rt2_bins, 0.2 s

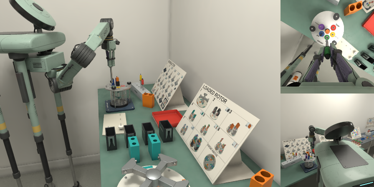R 501 171 319, 1 0 -100, 80 -59 1, 16. Base. Camera 909 -1120 624, -15 92 -36, 99 15 -3

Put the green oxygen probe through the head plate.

0 131 132 119 128 128 128 236 128 128 128
